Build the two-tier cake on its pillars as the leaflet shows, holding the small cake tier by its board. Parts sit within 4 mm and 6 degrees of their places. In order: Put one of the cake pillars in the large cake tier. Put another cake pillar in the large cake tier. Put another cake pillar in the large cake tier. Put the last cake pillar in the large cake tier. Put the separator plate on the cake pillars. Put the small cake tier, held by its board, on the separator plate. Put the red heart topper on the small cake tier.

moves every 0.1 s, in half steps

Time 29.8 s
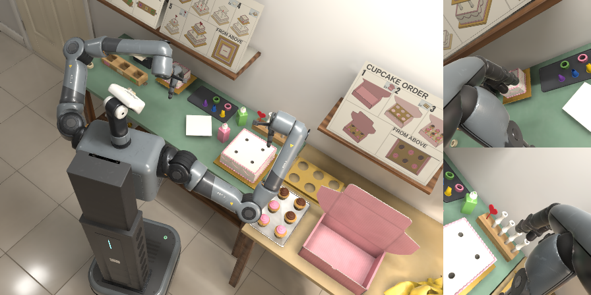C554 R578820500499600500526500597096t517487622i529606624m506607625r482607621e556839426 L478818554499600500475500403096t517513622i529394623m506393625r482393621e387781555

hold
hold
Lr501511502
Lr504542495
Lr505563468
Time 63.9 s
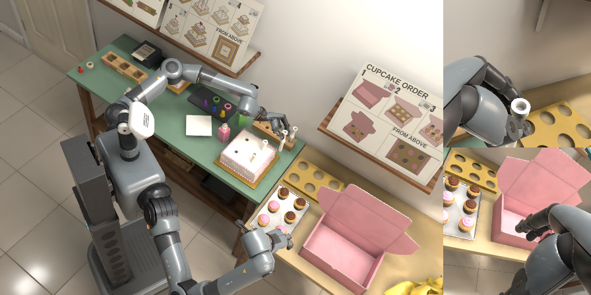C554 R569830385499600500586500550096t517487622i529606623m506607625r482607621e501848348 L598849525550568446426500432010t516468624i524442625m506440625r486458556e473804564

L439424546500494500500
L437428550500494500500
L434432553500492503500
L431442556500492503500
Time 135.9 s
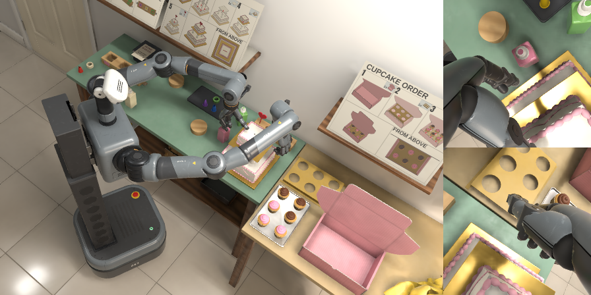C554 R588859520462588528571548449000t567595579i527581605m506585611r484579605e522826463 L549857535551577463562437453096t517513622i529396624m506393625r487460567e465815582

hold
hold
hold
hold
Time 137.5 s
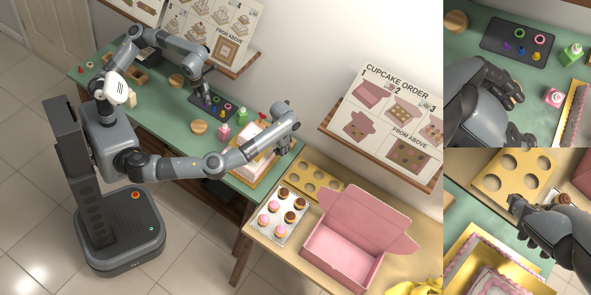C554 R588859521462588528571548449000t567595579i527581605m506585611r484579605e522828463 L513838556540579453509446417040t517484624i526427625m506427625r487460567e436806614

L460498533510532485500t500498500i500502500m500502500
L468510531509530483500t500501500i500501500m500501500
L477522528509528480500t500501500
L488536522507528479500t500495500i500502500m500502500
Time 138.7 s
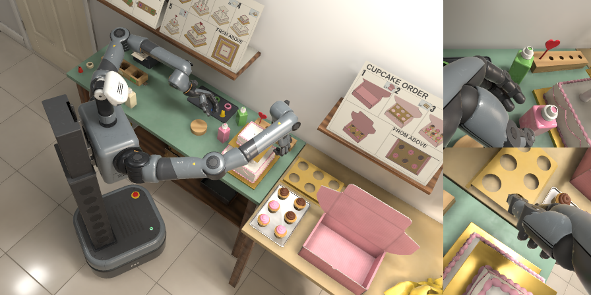C554 R588859521462588528571548449000t567595579i527581605m506585611r484579605e522828463 L523873568544561434435472430034t517479624i526429625m506428625r487460567e412828632

L599530521502520479500
L604504524507518485500
L606484525509514489500e567514480
L606470525510510490500
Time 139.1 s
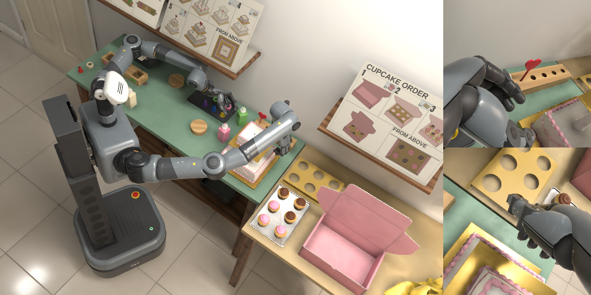C554 R588860521462588528571548449000t567595579i527581605m506585611r484579605e522828463 L546873573542560432423483438034t517479624i526428625m506428625r487460567e425835629

L604470527511506492500
L603482534513502493500
L600498539514496492500
L581522543514490495500
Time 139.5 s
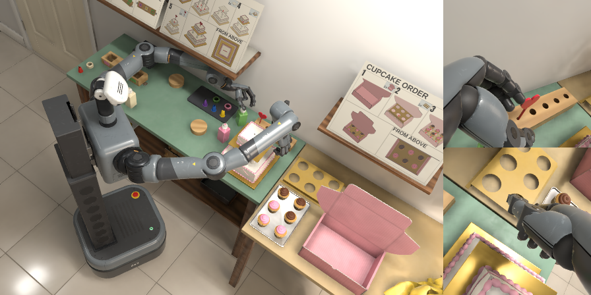C554 R588860520462588528571548449000t567595579i527581605m506585611r484579605e522828463 L567871581544565438422494438034t517479624i526428625m506428625r487460567e440839621

L562540543513484496500
L545540537510484496500
L529530527509488497500
L514516514504492499500
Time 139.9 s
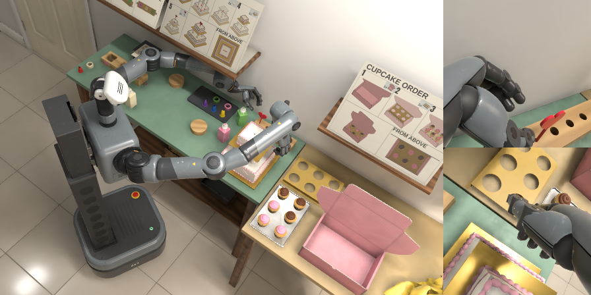C554 R588860521462588528571548449000t567595579i527581605m506585611r484579605e522828463 L576879588550568447427500431034t517479624i526428625m506428625r487460567e447841616

hold
hold
hold
L513510485
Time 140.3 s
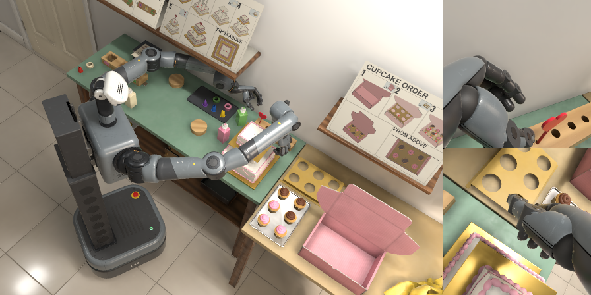C554 R588859521462588528571548449000t567595579i527581605m506585611r484579605e522828463 L576879588551568447428500431034t517479624i526428625m506428625r487460567e447841616

L523520469
L529524461
L530520462
L527514468
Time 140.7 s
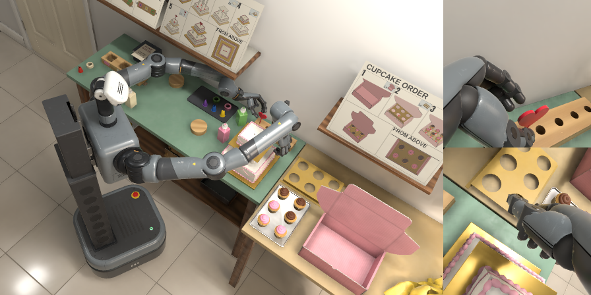C554 R588860520462588528571548449000t567595579i527581605m506585611r484579605e522828463 L583883580551568447428500431034t517479624i526428625m506428625r487460567e454843609

L522508476
L511502486
hold
hold
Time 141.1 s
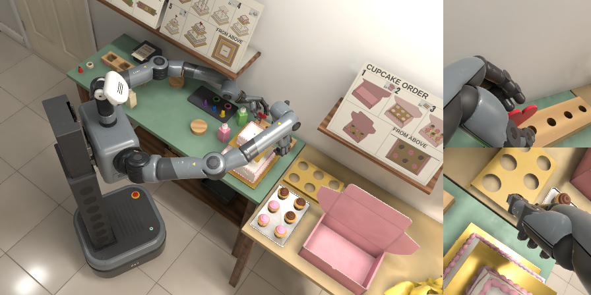C554 R588860520462588528571548449000t567595579i527581605m506585611r484579605e522828463 L585884578551568447428500431034t517479624i526428625m506428625r487460567e457844606

L500500500t500497500i500503500m500503500
Lt500495500i500505500m500505500
Lm500505500
Lt500496500i500505500m500505500
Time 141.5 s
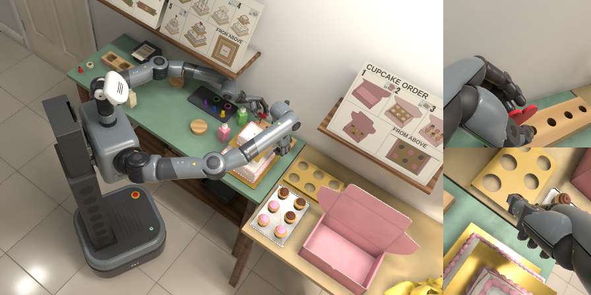C554 R588860520462588528571548449000t567595579i527581605m506585611r484579605e522828463 L585884578551568447428500431025t517474624i525433625m506433625r487460567e457844606

Lt500496500i500505500m500505500
Lt500496500i500505500m500505500
Lt500496500i500505500m500505500
Lt499496500i500505500m500505500
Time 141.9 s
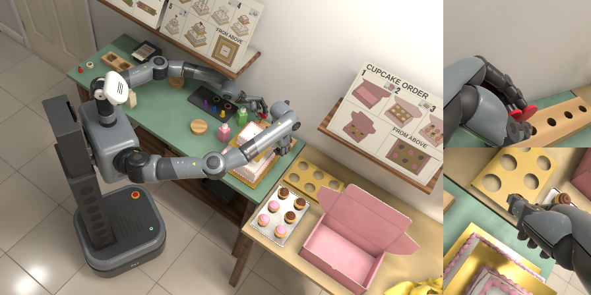C554 R588860520462588528571548449000t567595579i527581605m506585611r484579605e522828463 L585884578551568447428500431014t517470624i525439625m506440625r487460567e457844606

Lt499496500i499505500m500505500
Lt500495500i499506500m500505500
Lt500495500i499506500m500505500
Lt500495500i499505500m500505500
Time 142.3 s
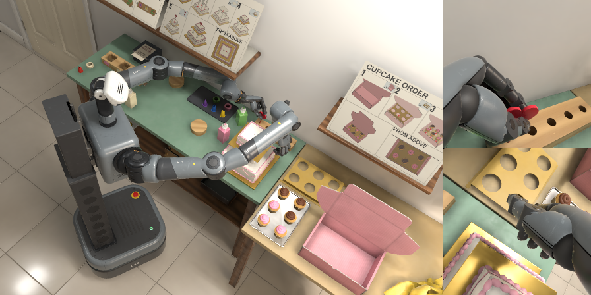C554 R588860521462588528571548449000t567595579i527581605m506585611r484579605e522828463 L585884578551568447428500431002t517465624i524446625m506446625r487460567e457844606

Lt500495500
Lt501496499i500503499m500502499
Lt501492497i500504498m500503498r500500498
Lt501489496i500506498m500505497r500500497
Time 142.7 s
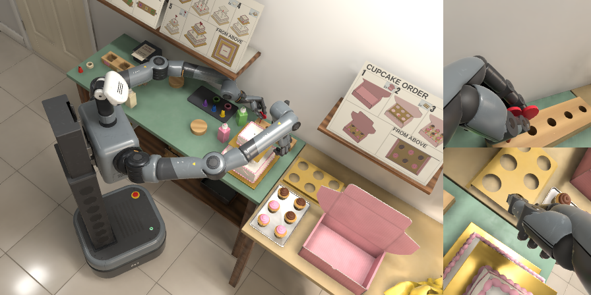C554 R588860521462588528571548449000t567595579i527581605m506585611r484579605e522828463 L585884578551568447428500431000t517463624i524447625m506447625r487460565e457844606

Lr500500497
L500496500t501489496i499507497m500506497r500500497
L500478500r500500497
L500458500r500500497
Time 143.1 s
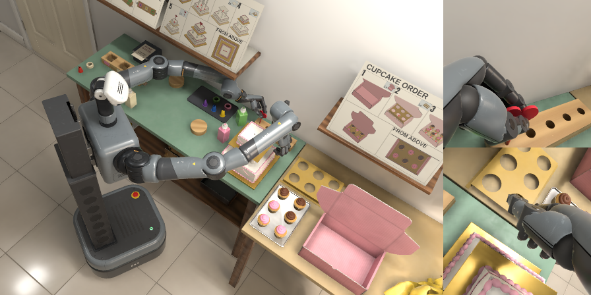C554 R588860521462588528571548449000t567595579i527581605m506585611r484579605e522828463 L585881578551568447428500431000t516463623i524448625m506447625r487460561e457843606

L499452496
L503458489500496500500t502489497r500500497
L510472468500488500500
L518486444500482500500
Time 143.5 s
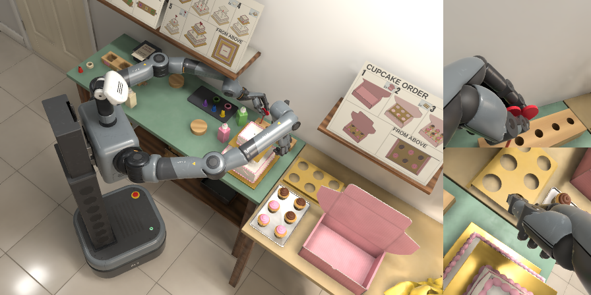C554 R588859521462588528571548449000t567595579i527581605m506585611r484579605e522828463 L587873573554568450432500426000t517463624i524447625m506447625r487460558e458837604

L526492421501476501500r500499499
L529490407501470501500
L524476407500472500500
L515458415500476500500r500499499
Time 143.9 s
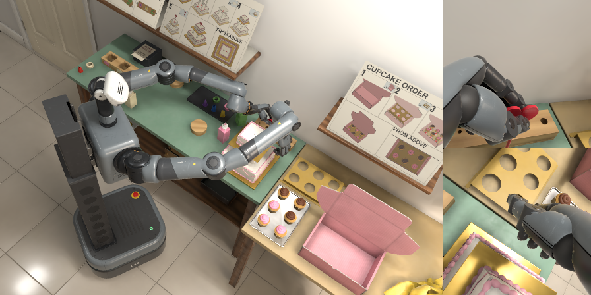C554 R588860520462588528571548449000t567595579i527581605m506585611r484579605e522828463 L593869554563568462448500415000t517463624i524447625m506447625r487459557e467831587

L504434432499484499500
L491414445
L482402462500500497500
L475400471500506497500
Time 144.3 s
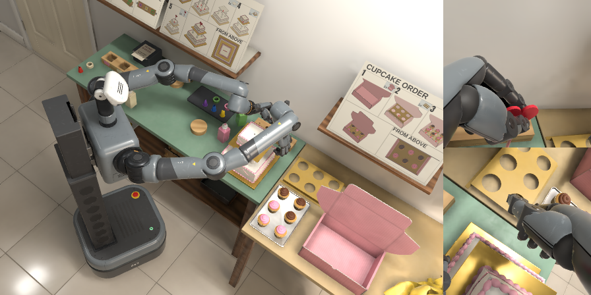C554 R588860520462588528571548449000t567595579i527581605m506585611r484579605e522828463 L591850543566566464451500413000t517463624i524447625m506447625r487458557e468822578

L472398483499510499500
L469396488499512499500
L468396493499514499500
L466398494499516499500
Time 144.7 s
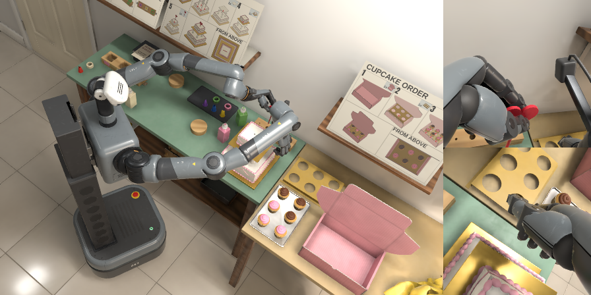C554 R588860521462588528571548449000t567595579i527581605m506585611r484579605e522828463 L584828541563565457444500417000t517463624i524447625m506447625r487458557e463813582

L465398492499516499500
L463402491499514499500
L462416487499512499500
L462438484497510497500
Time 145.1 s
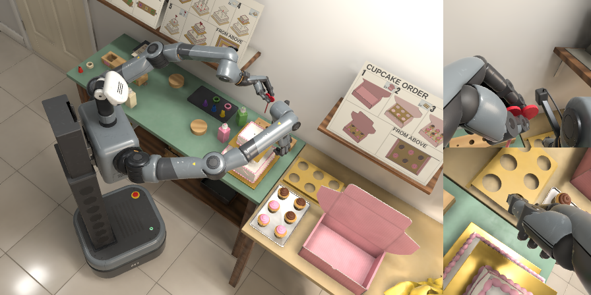C554 R588860521462588528571548449000t567595579i527581605m506585611r484579605e522828463 L575808538559564451436500423000t517463624i524447625m506447625r487458557e459806586

L466470480
L473504478499500499500
L481540474499496499500
L483566472499492499500
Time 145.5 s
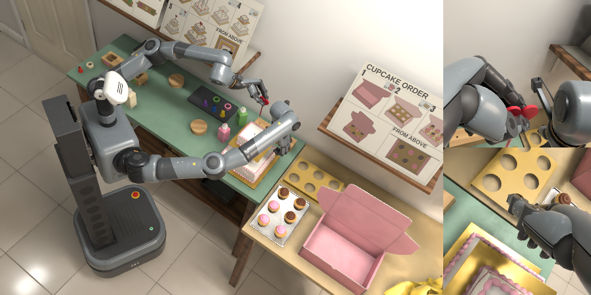C554 R588860520462588528571548449000t567595579i527581605m506585611r484579605e522828463 L570811533560563451437500423000t517463624i524447625m506447625r487458557e456804589

L486576472500490500500
L488576473500490500500
L490562479500492500500
L495540486500494500500
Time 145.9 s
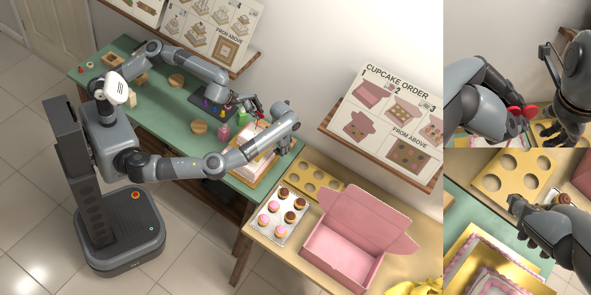C554 R588860520462588528571548449000t567595579i527581605m506585611r484579605e522828463 L568826528564562455442500419000t517463624i524447625m506447625r487458557e457805589

L496520493
hold
hold
hold
L500512500501500499500
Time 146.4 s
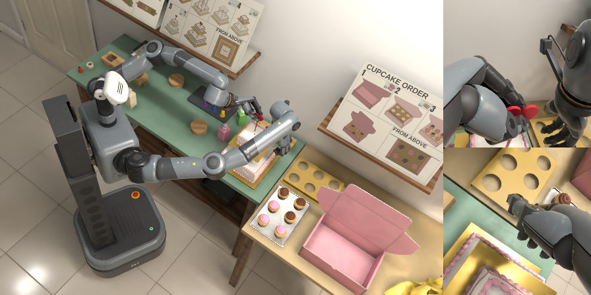C554 R588860520462588528571548449000t567595579i527581605m506585611r484579605e522828463 L567828527564562455443500418000t517463624i524447625m506447625r487458557e458806588

L499524501504498496500
L500524503
L500518500
L500518500
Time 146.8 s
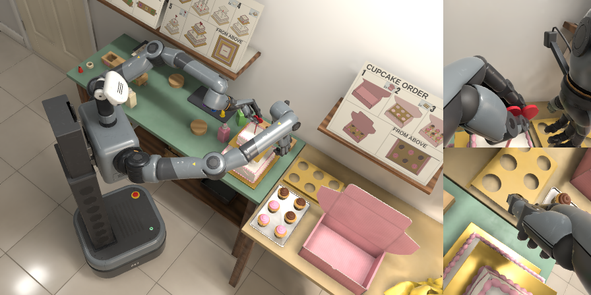C554 R588860520462588528571548449000t567595579i527581605m506585611r484579605e522828463 L568833528566562457443503418000t517463624i524447625m506447625r487458557e458806589

L499516499
L499510499
hold
hold
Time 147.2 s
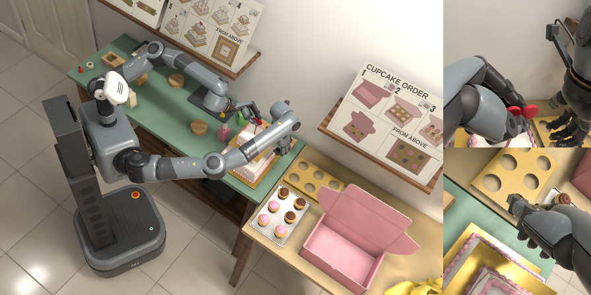C554 R588860520462588528571548449000t567595579i527581605m506585611r484579605e522828463 L567835527566562457443503418000t517463624i524447625m506447625r487458557e458807589

hold
L499514501
L500528500
L500536500
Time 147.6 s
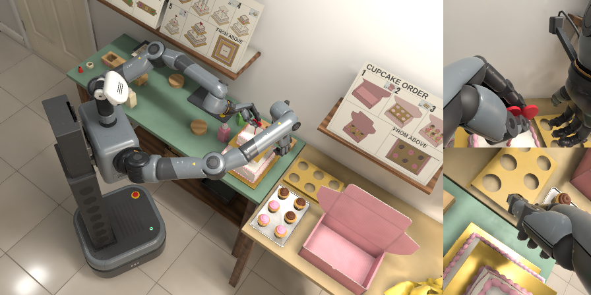C554 R588860520462588528571548449000t567595579i527581605m506585611r484579605e522828463 L567839527566562457443503418000t517463624i524447625m506447625r487458557e459808589

L500538500
L500536500
L499528499t501491497i500504498m500504498r500499500
L497514500t500497499i500502499m500501499r500499500
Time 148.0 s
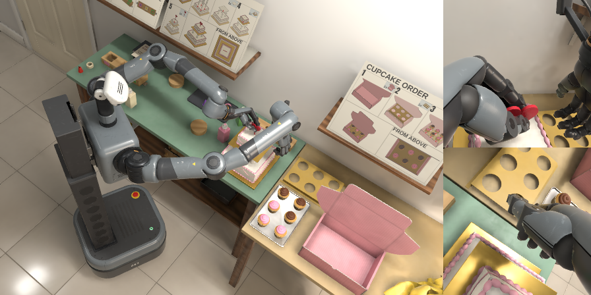C554 R588860520462588528571548449000t567595579i527581605m506585611r484579605e522828463 L567846527566562457443503418000t517463624i524447625m506447625r486457557e460811589

Lt500501500i500499500m500499500r500501500
Lt500502500i500499500m500499500r500501500
L500500500t500502500i500498500m500498500
Lt500502500i500498500m500498500
Lt500505500i501493500m500493500r500500502
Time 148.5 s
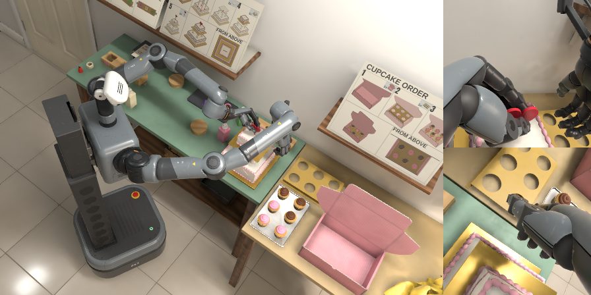C554 R588860520462588528571548449000t567595579i527581605m506585611r484579605e522828463 L567846527566562457443503418005t517466624i524445625m506444625r487458557e460811590

Lt500510500i501488500m500488500r500501505
Lt500510500i501487500m500488500r500502506
Lt500506500i501492500m500492500r500501506
Lr500500505
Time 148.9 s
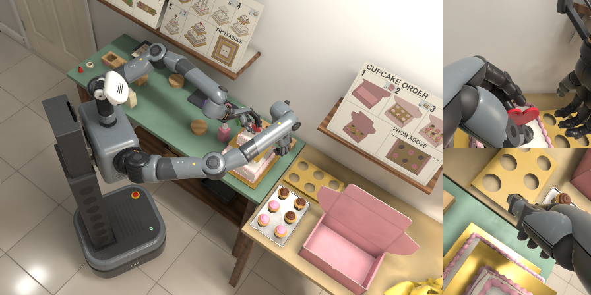C554 R588860520462588528571548449000t567595579i527581605m506585611r484579605e522828463 L567846527566562457443503418028t517476624i525431625m506432625r487460563e460811590

hold
Lr500500502
hold
hold
L486490511
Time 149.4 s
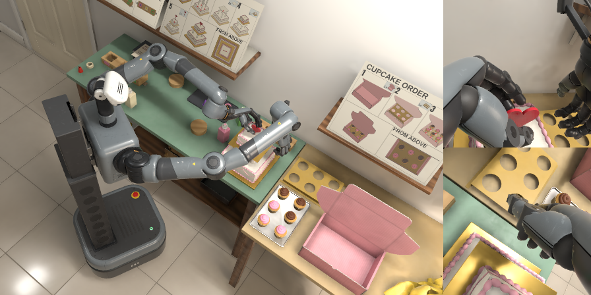C554 R588860520462588528571548449000t567595579i527581605m506585611r484579605e522828463 L567846527566562457443503418029t516476624i526431625m506431625r487460567e460811590

L473480521
L464470529
L460464531
L457454531
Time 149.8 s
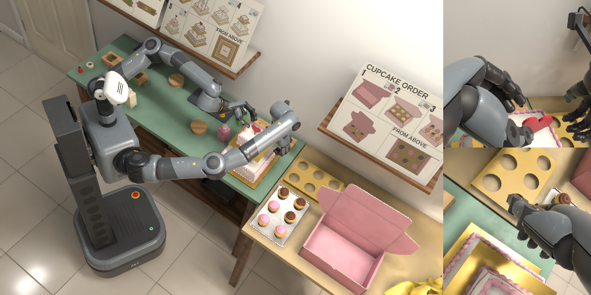C554 R588860521462588528571548449000t567595579i527581605m506585611r484579605e522828463 L560840533566562457443503418029t516476624i526431625m506431625r487460567e454807597

L457450531500500500500
L466458525
L479472518
L490488510
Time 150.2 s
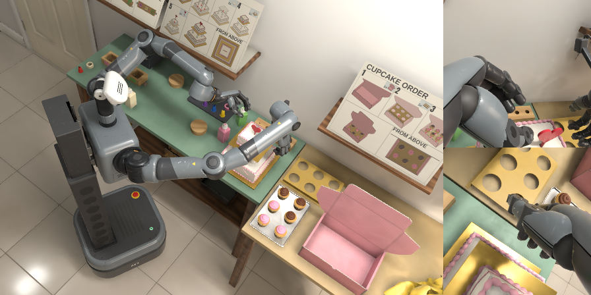C554 R588859521462588528571548449000t567595579i527581605m506585611r484579605e522828463 L553831538566561457443503418029t516476624i526431625m506431625r487460567e447804603

hold
hold
hold
hold
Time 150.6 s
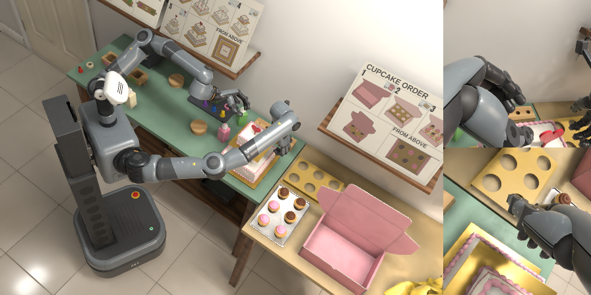C554 R588860520462588528571548449000t567595579i527581605m506585611r484579605e522828463 L552831539566562457443503418029t516476624i526431625m506431625r487460567e446803603

hold
hold
hold
hold
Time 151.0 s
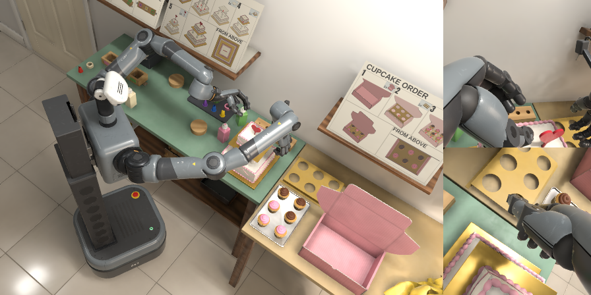C554 R588860520462588528571548449000t567595579i527581605m506585611r484579605e522828463 L552831539566562457443503418029t516476624i526431625m506431625r487460567e446803603

hold
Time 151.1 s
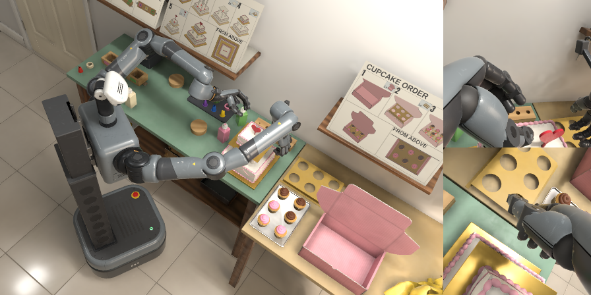C554 R588860520462588528571548449000t567595579i527581605m506585611r484579605e522828463 L552831539566562457443503418029t516476624i526431625m506431625r487460567e446803603

hold
hold
hold
hold
hold
L500498500
done
